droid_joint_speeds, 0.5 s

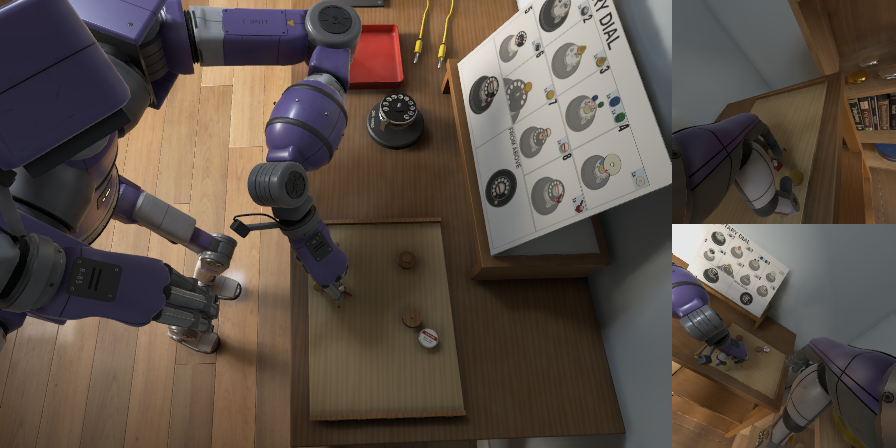R joints -21 113 115 134 114 -101 60, 311 -182 1202, 0 0 -100, 97 25 0, 96, tips 15 -12 123, 21 106 124, 4 106 125, -13 107 122. L joints 112 32 -91 126 48 -74 68, 444 -20 904, 0 0 -100, -86 51 0, 17, tips 17 -24 106, 17 -69 108, 6 -44 74, -10 -40 66. Torso joints 382. Base. Camera 531 -255 1732, -10 39 -92, 95 30 2

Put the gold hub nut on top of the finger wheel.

[0.00, 0.00, 0.00, 0.00, 0.00, 0.00, 0.00, 0.00, 0.000, 0.000, 0.000, 0.000, 0.000, 0.000, 0.000, 0.000, 0.000, 0.000, 0.000, 0.000, -0.16, 0.00, -0.08, -0.05, -0.21, 0.08, 0.01, 0.84, 0.000, 0.001, 0.002, 0.000, -0.001, 0.002, 0.000, 0.002, 0.000, 0.000, 0.000, -0.001, 0.000, 0.000, 0.000, 0.000]
